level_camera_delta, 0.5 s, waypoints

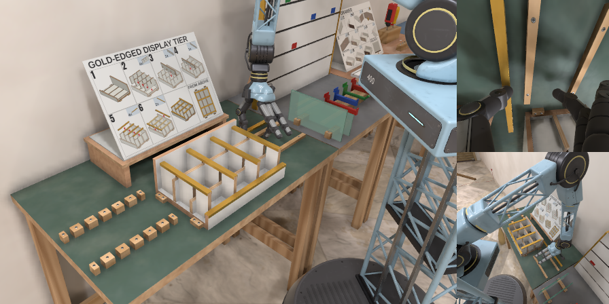R 118 727 1265, -2 96 -26, 75 -16 -65, 78, tips 0 -52 176, 30 123 158, 0 50 178, -30 123 158. Base. Camera 768, 2 55 84, 100 -3 0

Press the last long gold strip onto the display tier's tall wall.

R511500526500501499503t500498500i500502499m500500500r500502499 B500500500
